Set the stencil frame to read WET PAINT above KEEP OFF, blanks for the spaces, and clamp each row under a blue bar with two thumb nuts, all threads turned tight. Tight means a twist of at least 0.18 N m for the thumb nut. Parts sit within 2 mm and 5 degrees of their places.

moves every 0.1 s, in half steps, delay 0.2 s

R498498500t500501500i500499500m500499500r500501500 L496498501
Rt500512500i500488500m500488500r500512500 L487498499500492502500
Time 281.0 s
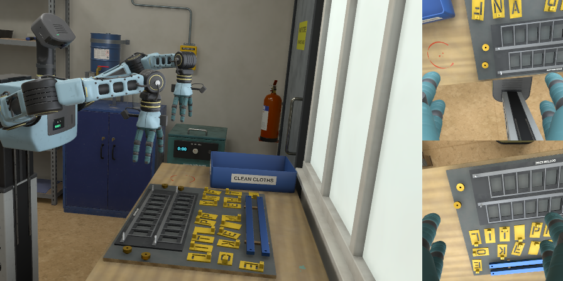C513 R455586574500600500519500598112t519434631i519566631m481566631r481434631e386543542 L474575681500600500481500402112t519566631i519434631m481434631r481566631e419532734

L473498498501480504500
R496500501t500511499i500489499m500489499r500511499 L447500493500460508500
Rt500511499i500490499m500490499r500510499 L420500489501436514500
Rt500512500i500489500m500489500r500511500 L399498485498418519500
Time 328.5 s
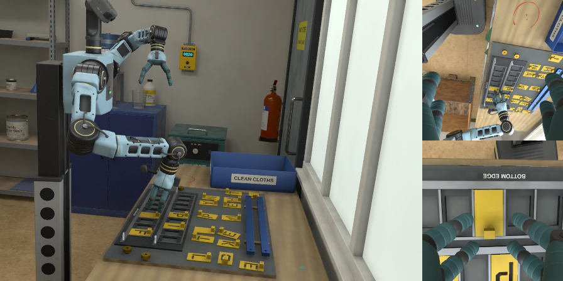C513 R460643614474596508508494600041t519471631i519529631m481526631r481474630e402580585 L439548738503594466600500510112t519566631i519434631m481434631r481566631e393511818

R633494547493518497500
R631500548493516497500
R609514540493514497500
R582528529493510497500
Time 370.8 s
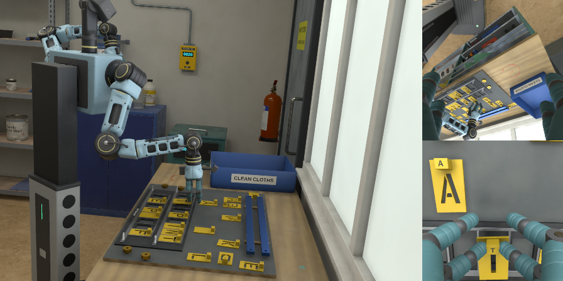C513 R492646641510599499494500400029t519477631i519523631m481514629r481487629e411599634 L390548770526594477565500576112t519566631i519434631m481434631r481566631e302511795

hold
hold
R502504498499500504500
R502510498499500506500
R502514498499502506500
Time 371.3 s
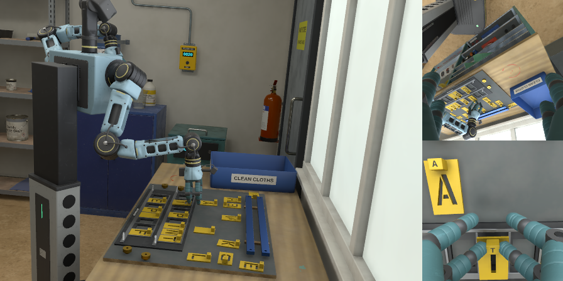C513 R492647640510599499492500400029t519477631i519523631m481514629r481487629e411599635 L390548770526594477565500576112t519566631i519434631m481434631r481566631e302511795

R502514498
R500514500
R500512500
R498510500
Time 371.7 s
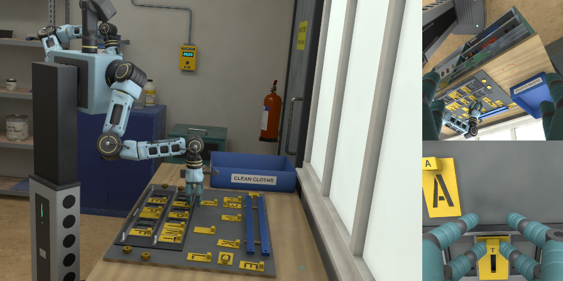C513 R492649640507600499491499400029t519477631i519523631m481514629r481487629e412600635 L390548770526594477565500576112t519566631i519434631m481434631r481566631e302511795

hold
hold
hold
hold
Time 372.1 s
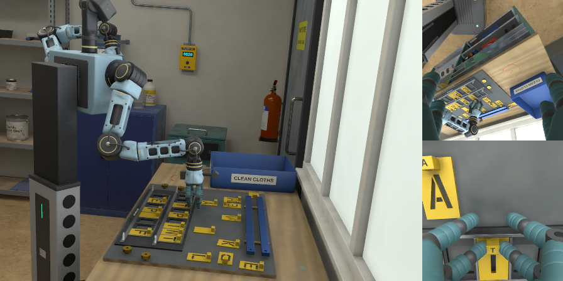C513 R492650640507600498491499400029t519477631i519523631m481514629r481487629e412600635 L390548770526594477565500576112t519566631i519434631m481434631r481566631e302511795

hold
R500500498
R500502498
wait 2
R500500498m500491497r500509497
Rm500497499r500503499
R500498498t500499500i500501500m500501500r500499500
R502494500t500496500i500504500m500503500r500497500
R515474505t500494500i500506500m500505500r500495500
R535454511m500513501r500487501
R566452523500498498500
R593464533502498498500
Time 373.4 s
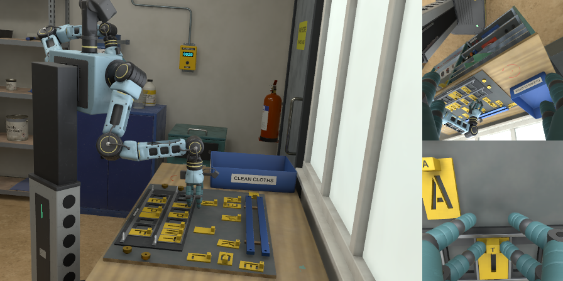C513 R493649640507600498491499400036t519473631i519526631m481517630r481483629e413600635 L390548770526594477565500576112t519566631i519434631m481434631r481566631e302511795

R613480541501498496500r500496501
R622490543
R619494542e613492521
R608498538501498496500e600486519
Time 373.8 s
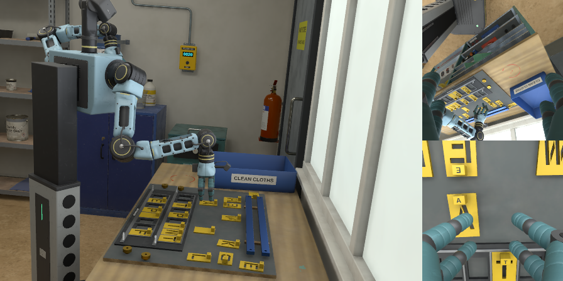C513 R506643645508600499492500400041t519471631i519529631m481528631r481472630e427601636 L390548770526594477565500576112t519566631i519434631m481434631r481566631e302511795

R580512528
R549524518
R522522509499500496500
R507514503
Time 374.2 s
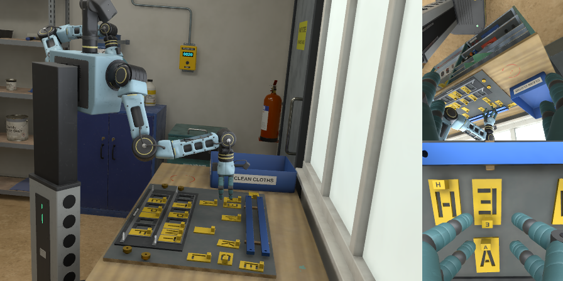C513 R524643652509600499493500400041t519471631i519529631m481528631r481471631e444600640 L390549770526594477565500576112t519566631i519434631m481434631r481566631e302511795

hold
hold
hold
hold
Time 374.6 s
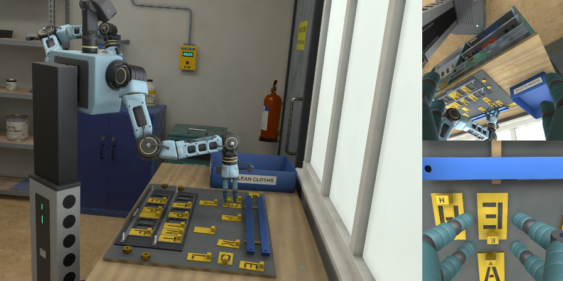C513 R527646653510599499493499400041t519471631i519529631m481528631r481471631e446600641 L390548770526594477565500576112t519566631i519434631m481434631r481566631e302511795

R498510500502500500500t500505500i500495500m500496500r500505500
R498520500
R498526500t500505500i500495500m500496500r500505500
R498526500i500495499m500496500r500505499
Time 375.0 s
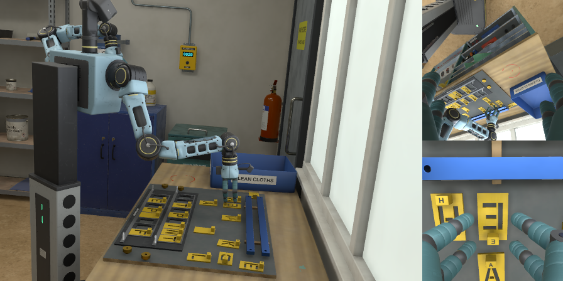C513 R527647653510599499493500400037t519473631i519527631m481527631r481473631e446600641 L390548770526594477565500576112t519566631i519434631m481434631r481566631e302511795

Rt500507498i500488497m500489497r500512497
Rt500502500i500497500m500498500r500503500
Rt500499501i500503501m500502501r500497501
Rt500497501
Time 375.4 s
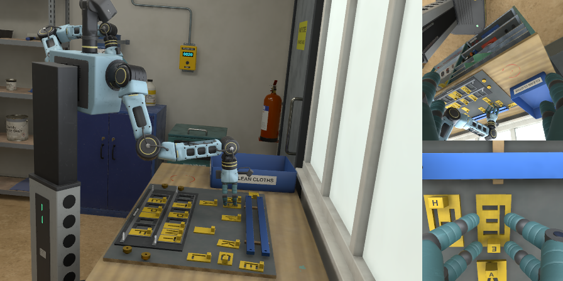C513 R527651653510599500493500400022t519480630i519518630m481519630r481482630e446600642 L390548770526594477565500576112t519566631i519434631m481434631r481566631e302511795

hold
hold
hold
hold
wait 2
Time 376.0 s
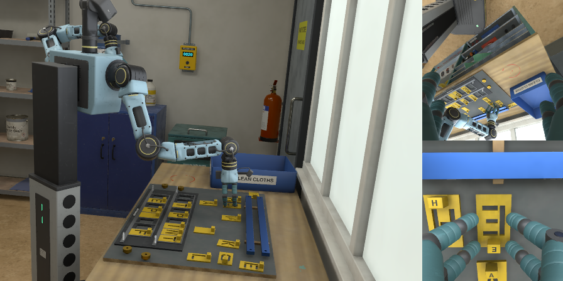C513 R527651653510599500493500400029t519477631i519523631m481523631r481477631e446600642 L390548770526594477565500576112t519566631i519434631m481434631r481566631e302511795

Rm500493501r500507501
Rm500487496r500513496
Rm500487496r500513496
Rm500487495r500513495
Rm500487495r500513495
hold
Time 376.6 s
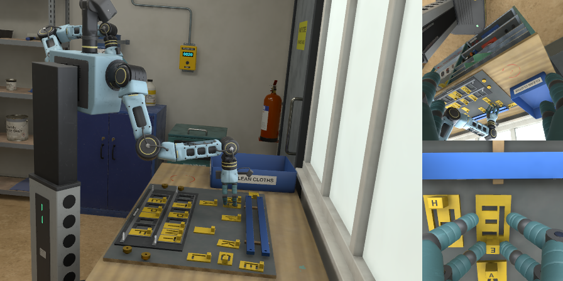C513 R527651653510599500493500400029t519477631i519523631m481514629r481486629e446600642 L390548770526594477565500576112t519566631i519434631m481434631r481566631e302511795

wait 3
R491468498500486500500
R483440497500468500500
R469430498500440500500
R456440497500416500500
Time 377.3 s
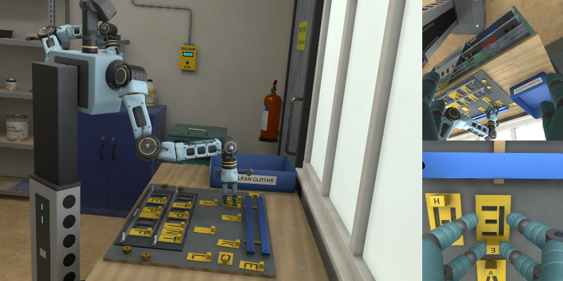C513 R526649653510599500496500400029t519477631i519523631m481514629r481486629e445600642 L390549770526594477565500576112t519566631i519434631m481434631r481566631e302511795

R448460497500398500500e470476435
R444478498500388500500e467472431
R444492498500384502500e470468435
R445498500500384502500e470466439
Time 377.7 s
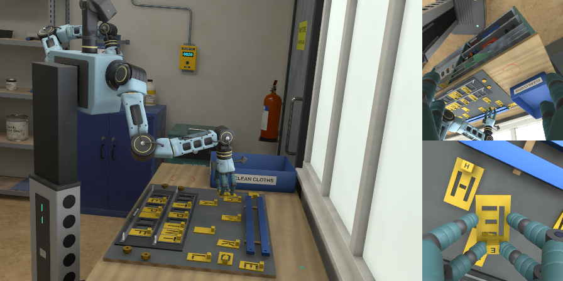C513 R520640653510599504540500409030t519477631i519523631m481514629r481486629e442598634 L390548770526594477565500576112t519566631i519434631m481434631r481566631e302511795

R443500500500384502500
R442500498500384502500
R442500498500384502500
R444500498500384502500
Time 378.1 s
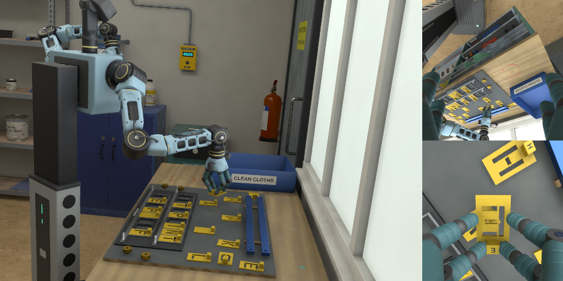C513 R511639653506599509587499451030t519477631i519523631m481514629r481486629e437593624 L390549770526594477565500576112t519566631i519434631m481434631r481566631e302511795

R445500500502384502500
R445498500502384502500
R445500500500384502500
R445498500500384500500
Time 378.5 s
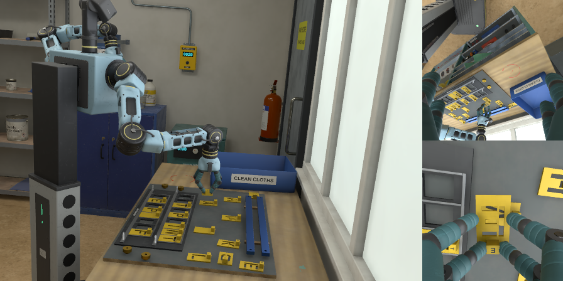C513 R502639653499599510599500514030t519477631i519523631m481514629r481486629e434586616 L390548770526594477565500576112t519566631i519434631m481434631r481566631e302511795

R443500500500384500500
R443500500500386502500e490466473
R445504500500386502500e486476481
R447512499500390502500e478496494
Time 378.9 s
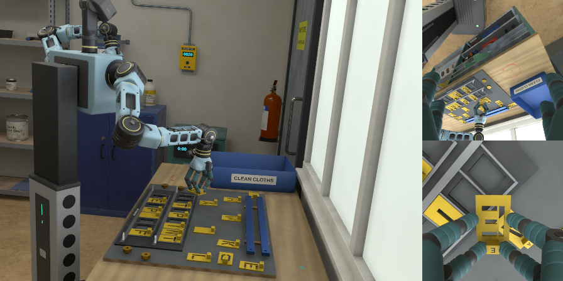C513 R494639653493600507570500571030t519477631i519523631m481514629r481486629e432579610 L390548770526594477565500576112t519566631i519434631m481434631r481566631e302511795

R455530499500408500500e480502500
R465546499500430500500
R480540500500458500500
R490526500
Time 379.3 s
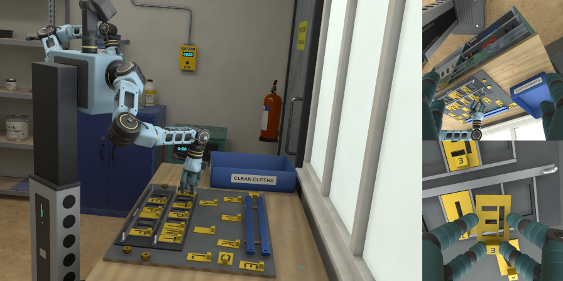C513 R485642653490600502520500598030t519477631i519523631m481514629r481486629e429577608 L390548770526594477565500576112t519566631i519434631m481434631r481566631e302511795

hold
hold
hold
hold
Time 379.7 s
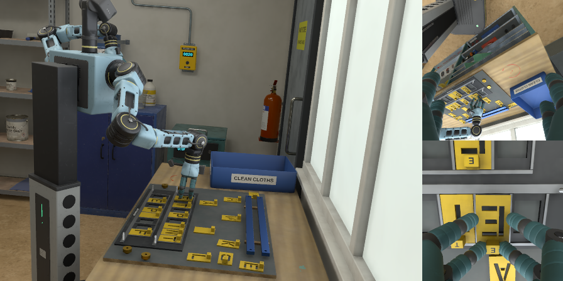C513 R484647653490599501507500600030t519477631i519523631m481514629r481486629e429577608 L390548770526594477565500576112t519566631i519434631m481434631r481566631e302511795

R500502500499500504500
R500508500497498507500
R500510500497498507500
R500512500
R500512498
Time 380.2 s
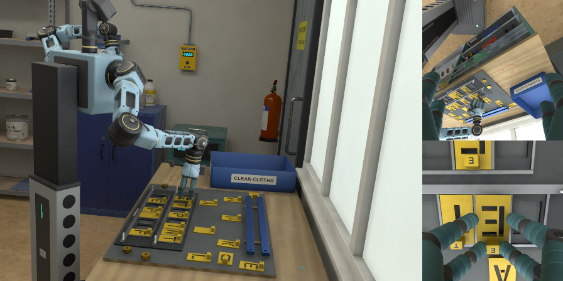C513 R484648653488599500506501600030t519477631i519523631m481514629r481486629e430577608 L390548770526594477565500576112t519566631i519434631m481434631r481566631e302511795

R500510498
R498508498
hold
hold
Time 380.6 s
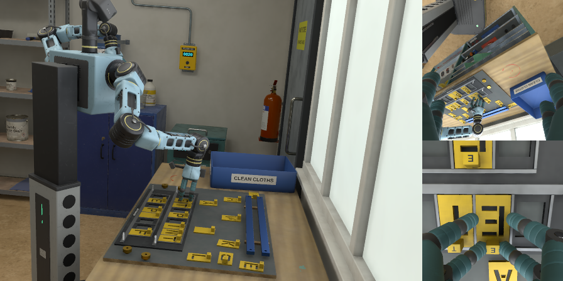C513 R484650653486599499506502600030t519477631i519523631m481514629r481486629e432578609 L390548770526594477565500576112t519566631i519434631m481434631r481566631e302511795

hold
R500498500m500491497r500509497
Rm500497499r500503499
R500496500t500499500i500501500m500501500r500499500
R500492498t500496500i500504500m500503500r500497500
R503470495t500494500i500506500m500505500r500495500
R514450489m500513501r500487501
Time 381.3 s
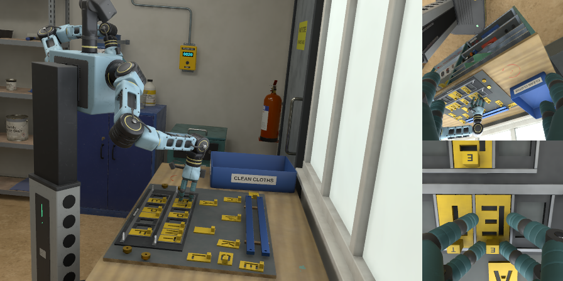C513 R484650653487599499506502600030t519477631i519523631m481515630r481485630e432578609 L390548770526594477565500576112t519566631i519434631m481434631r481566631e302511795

R542448468
R571460448502500498500
R599478430
R615488418
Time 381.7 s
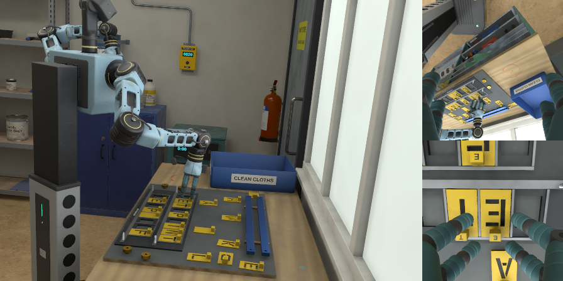C513 R486644651487599499506501600041t519471631i519528631m481525630r481475631e432576608 L390548770526594477565500576112t519566631i519434631m481434631r481566631e302511795

R624494412499502496500
R628498409499502496500
R628498411
R623502414499502496500
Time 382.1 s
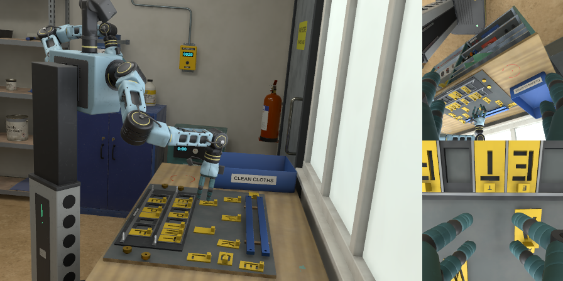C513 R504641639487599500506500600042t519471631i519529631m481528631r481472631e442574609 L390548770526594477565500576112t519566631i519434631m481434631r481566631e302511795

R601516427
R576532443499502494500
R543528464
R521516481
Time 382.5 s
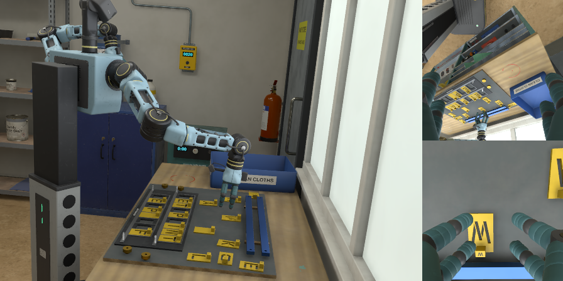C513 R524642626488599501507499600042t519471631i519529631m481528631r481472631e456571614 L390548770526594477565500576112t519566631i519434631m481434631r481566631e301511795

hold
hold
R498500498
hold
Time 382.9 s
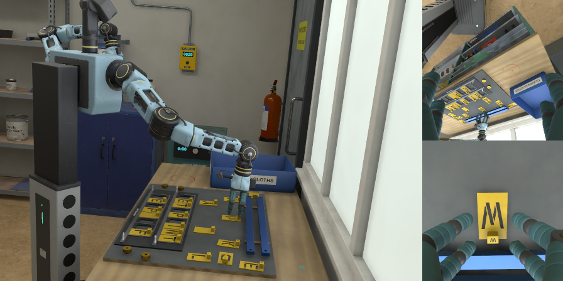C513 R530646621489599501508500600042t519471631i519529631m481528631r481472631e461571617 L390548770526594477565500576112t519566631i519434631m481434631r481566631e301511795

R498506500t500505500i500495500m500496500r500505500
R498518500
R496526499t500505500i500495500m500496500
R496526499i500495499m500496500r500504500
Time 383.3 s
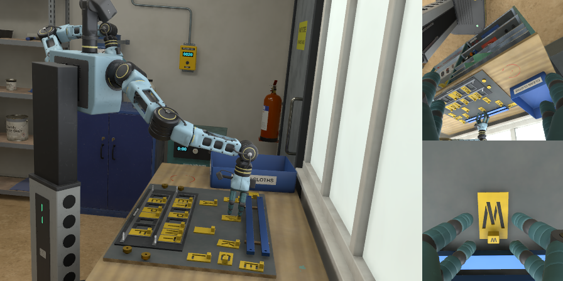C513 R530646621490599501508500600040t519472631i519528631m481528631r481473631e461571617 L390548770526594477565500576112t519566631i519434631m481434631r481566631e302511795

R496520499500498500500t500507498i500488497m500489497r500511497
Rt500502500i500497500m500498500r500502500
R498504500t500499501i500503501m500502501r500498501
Rt500497501
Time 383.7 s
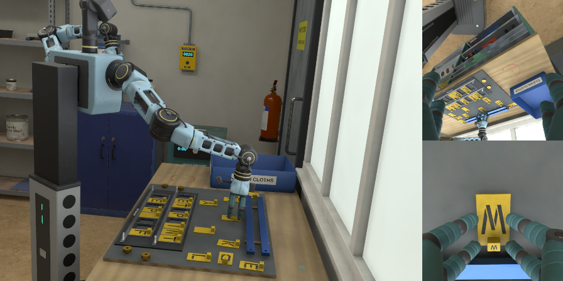C513 R529650621490599501508500600026t519478631i519521630m481521630r481479630e462573619 L390548770526594477565500576112t519566631i519434631m481434631r481566631e302511795

hold
Rr500498500
Rm500492500r500508500
Rm500487496r500513496
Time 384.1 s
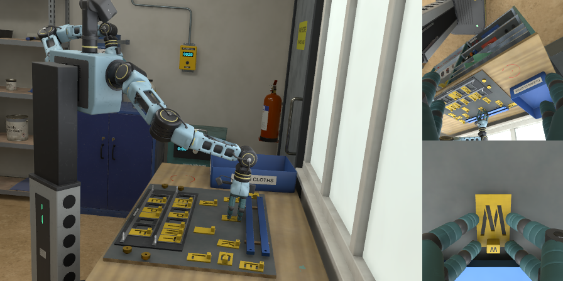C513 R530651621490599501507500600029t519477631i519523631m481523631r481478631e462573619 L390548770526594477565500576112t519566631i519434631m481434631r481566631e302511795

Rm500487496r500513496
Rm500487495r500513495
Rm500487495r500513495
hold
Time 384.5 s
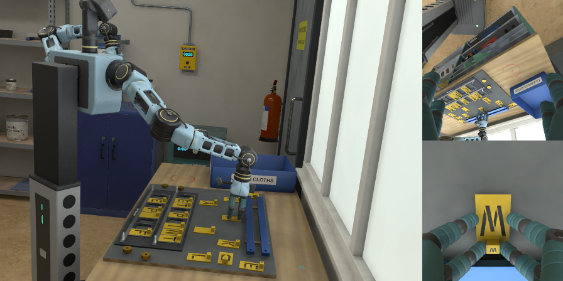C513 R530651621490599501507500600030t519477631i519523631m481514629r481486629e462573619 L390548770526594477565500576112t519566631i519434631m481434631r481566631e302511795

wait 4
R483468514
R466442532
R435430559
R409438583
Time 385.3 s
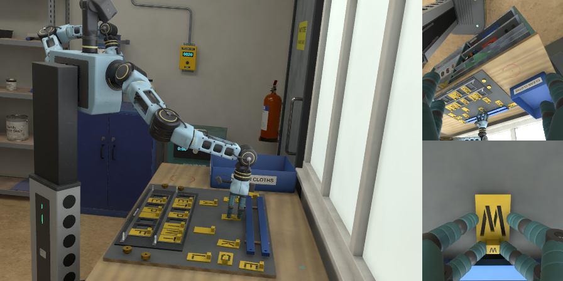C513 R529649623490599501507500600030t519477631i519523631m481514629r481487629e462573619 L390549770526594477565500576112t519566631i519434631m481434631r481566631e302511795

R392458599
R384478607
R381492612
R381498614
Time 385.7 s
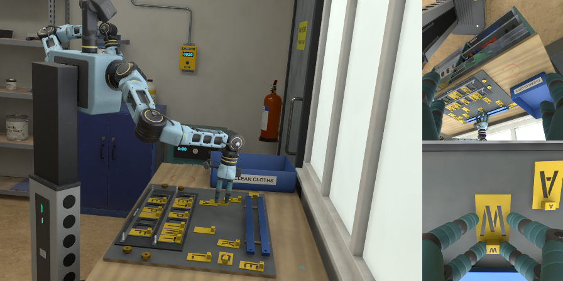C513 R515640635491600500507501600030t519477631i519523631m481514629r481487629e451572611 L390548770526594477565500576112t519566631i519434631m481434631r481566631e302511795

R381504614
R386512608
R403530590
R427546569
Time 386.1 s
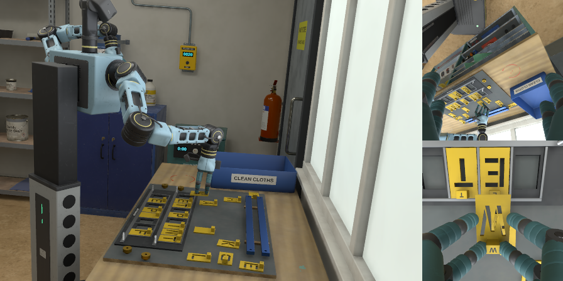C513 R497640653491600499507501600030t519477631i519523631m481514629r481487629e441576609 L390548770526594477565500576112t519566631i519434631m481434631r481566631e302511795

R456540542
R478526521
hold
hold
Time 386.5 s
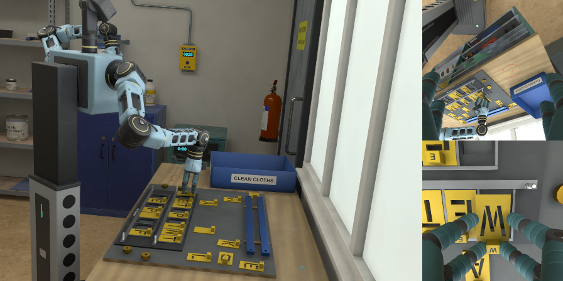C513 R485646664490600500507501600030t519477631i519523631m481514629r481487629e437579611 L390548770526594477565500576112t519566631i519434631m481434631r481566631e302511795

hold
hold
R498502500500498502500
R498506500501498504500
R498510500
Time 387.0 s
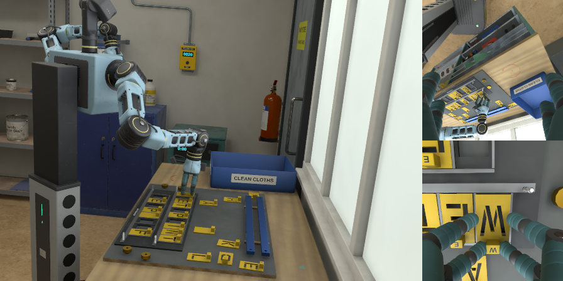C513 R485647664490599501507500600030t519477631i519523631m481514629r481487629e437579611 L390548770526594477565500576112t519566631i519434631m481434631r481566631e302511795

R498512498501500504500
R498512498
R498510498
hold
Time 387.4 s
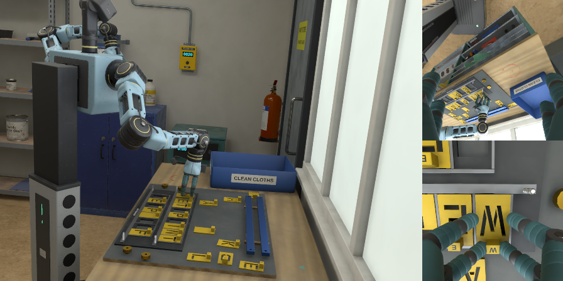C513 R485649664487599501506500600030t519477631i519523631m481514629r481487629e438580611 L390548770526594477565500576112t519566631i519434631m481434631r481566631e302511795

hold
hold
hold
R500500498
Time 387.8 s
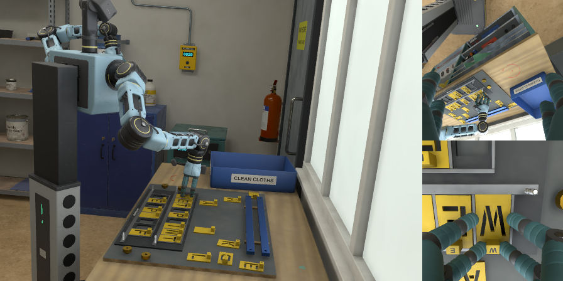C513 R485650664487599501506500600030t519477631i519523631m481514629r481487629e438580612 L390548770526594477565500576112t519566631i519434631m481434631r481566631e302511795

R502500500
R502500500500500498500
R500500500
R498502498501500496500
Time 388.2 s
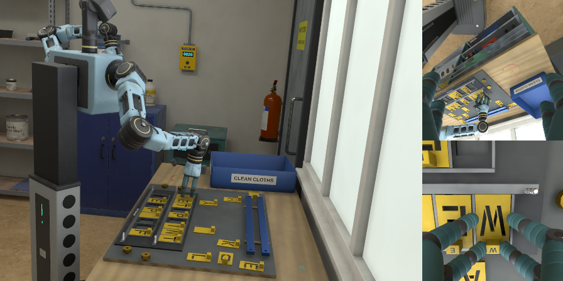C513 R485650664487599501506500600030t519477631i519523631m481514629r481487629e438580612 L390548770526594477565500576112t519566631i519434631m481434631r481566631e302511795

R496502499501500496500
R498502498501500496500
hold
R498500498
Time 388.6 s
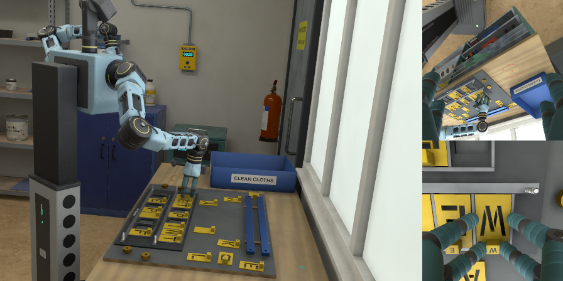C513 R485650664489599501506500600030t519477631i519523631m481514629r481487629e438580612 L390548770526594477565500576112t519566631i519434631m481434631r481566631e302511795

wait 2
Rm500491497r500509497
R498498498m500497499r500503499
Rt500499500i500501500m500501500r500499500
R502492500500502500500t500496500i500504500m500503500r500497500
R517470504500512500500t500494500i500506500m500505500r500495500
R541448510500526502500m500512501r500487501
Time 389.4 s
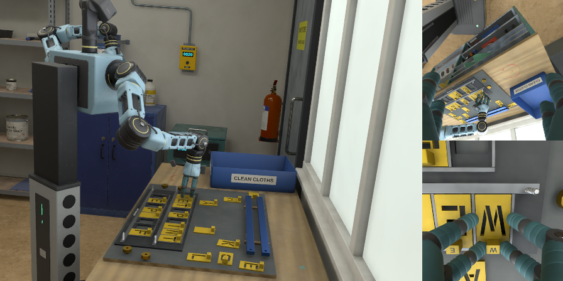C513 R485650664490599501506499600030t519477631i519523631m481515630r481486630e437580611 L390549770526594477565500576112t519566631i519434631m481434631r481566631e302511795

R578444520501548504500
R610454527501568506500m500508501r500491501
R634472533504584507500
R644484534504590507500
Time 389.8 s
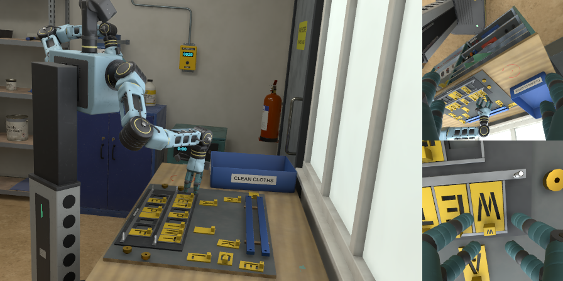C513 R490644666489599503518499598041t519471631i519529631m481524630r481476630e440581613 L390548770526594477565500576112t519566631i519434631m481434631r481566631e302511795

R647492536506594507500m500502500
R647496536505594505500
R647496536507594503500r500499500
R645498536507594503500
